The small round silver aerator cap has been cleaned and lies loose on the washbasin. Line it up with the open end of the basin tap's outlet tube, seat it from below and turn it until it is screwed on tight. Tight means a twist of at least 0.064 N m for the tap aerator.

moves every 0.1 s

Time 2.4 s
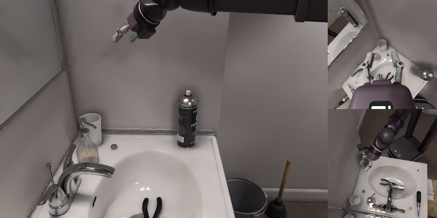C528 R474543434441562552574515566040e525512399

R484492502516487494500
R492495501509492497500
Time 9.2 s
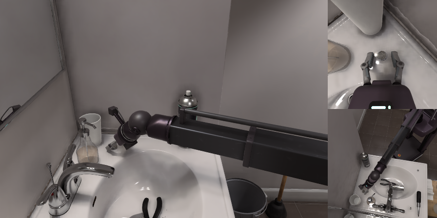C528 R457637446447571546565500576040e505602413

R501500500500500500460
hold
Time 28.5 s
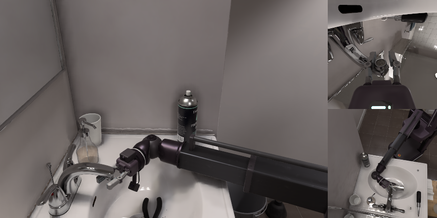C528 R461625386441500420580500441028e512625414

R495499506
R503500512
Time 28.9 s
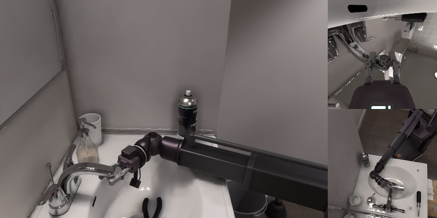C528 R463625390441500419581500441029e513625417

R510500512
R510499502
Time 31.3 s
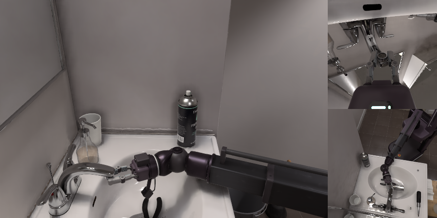C528 R464625390407499463537500407022e532625399

hold
R500500499500499500500
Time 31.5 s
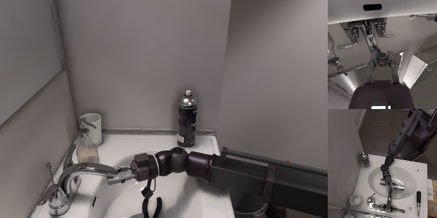C528 R464625390407499463537500407022e532625398

R500500499500495500500
R500500499500489500500
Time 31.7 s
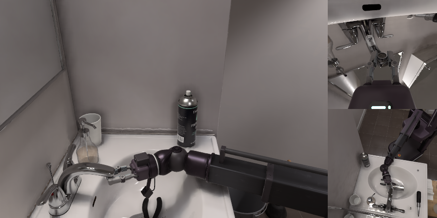C528 R464625390409499459541500409022e531625399

R500500499500483500500
R500500499500478500500
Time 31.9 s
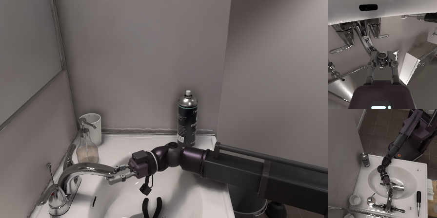C528 R464625390416499446554500416022e528625404

R500500499500476500500
R500500499500476500500
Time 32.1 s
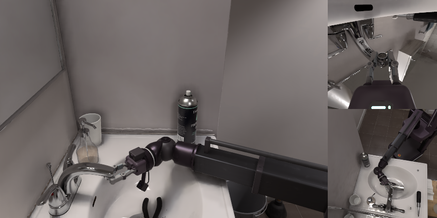C528 R464625390427499432568500427022e523625411

R500500499500476500500
R500500499500476500500
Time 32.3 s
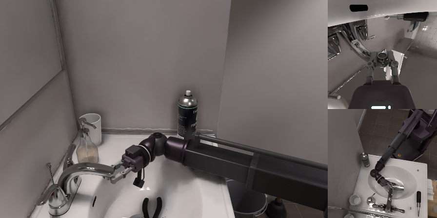C528 R464625391440499420580500440022e516625417

R500500499500476500500
R500500499500476500500
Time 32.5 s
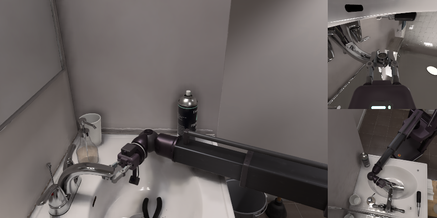C528 R464625391451499413587500451022e509625422

R500500499500476500500
R500500499500476500500
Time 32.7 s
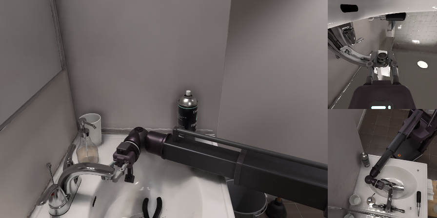C528 R463625391467499405595500467022e501625425

R500500499500480500500
R501500499500486501500
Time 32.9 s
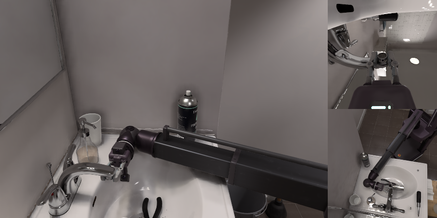C528 R463625391484499401599500484022e494625427

R501500499500492501500
hold
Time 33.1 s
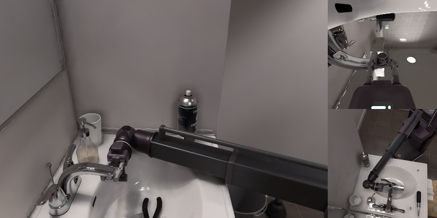C528 R463625390488499401599500488022e491625428

hold
R501500500500499500518
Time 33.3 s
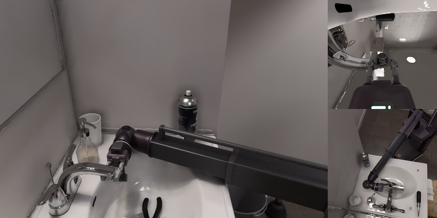C528 R463625390489499401599500489022e491625428

hold
hold
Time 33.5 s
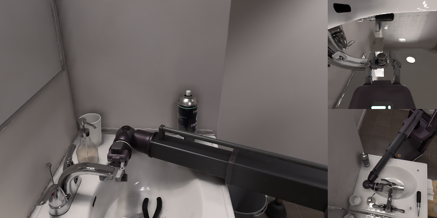C528 R464625390489499401599500489037e491625428

hold
R500500501500501500500
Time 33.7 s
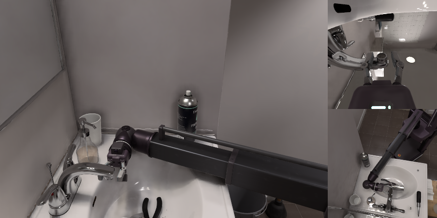C528 R464625390489499401599500489040e490625428

R501500504500508500500
R503500507500516500500
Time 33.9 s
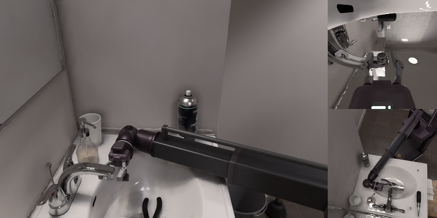C528 R464625391485499401599500485040e493625428

R507500510500524500500
R511500512500531500500
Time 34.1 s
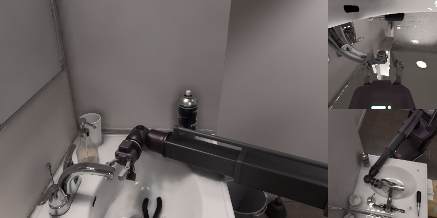C528 R465625394463500407593500463040e502625428

R515500511500535500500
R518500508500536500500
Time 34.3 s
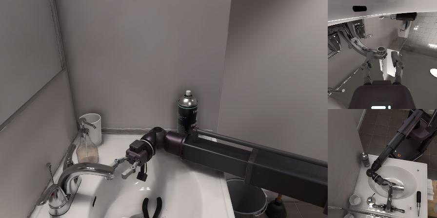C528 R468625396445500416584500445040e516625424

R520500503500535499500
R522500500500534499500
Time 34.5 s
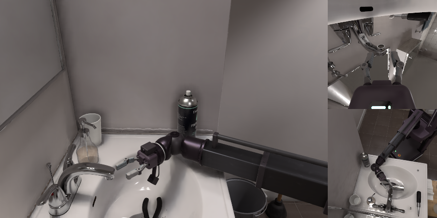C528 R473625397422500437563500422040e529625417

R519500498500529500500
R514500497500521500500
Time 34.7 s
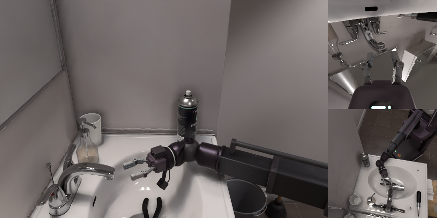C528 R476625396413500451549500413040e540625409

R507500498500512500500
hold
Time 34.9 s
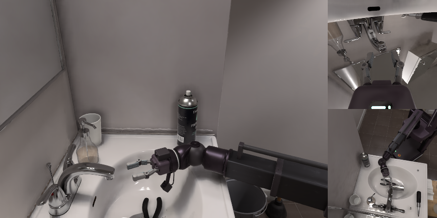C528 R478625396408500460540500408040e544625404

R500500500
hold
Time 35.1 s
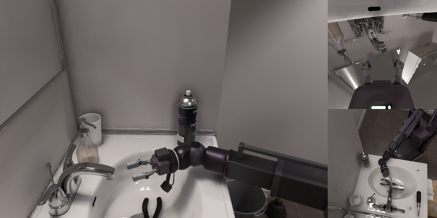C528 R478625396408500460540500408040e545625404

hold
hold
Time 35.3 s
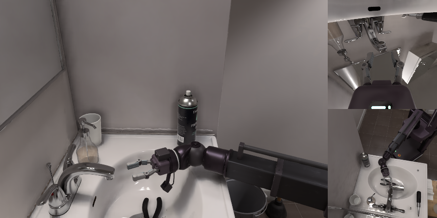C528 R478625396408500460540500408040e545625404

hold
hold
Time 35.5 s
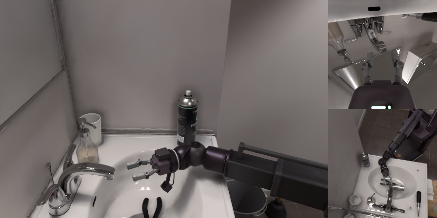C528 R478625396408500460540500408040e545625404

hold
hold
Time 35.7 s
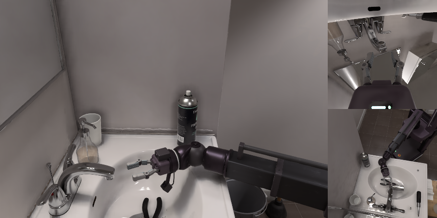C528 R478625396408500460540500408040e545625404

done
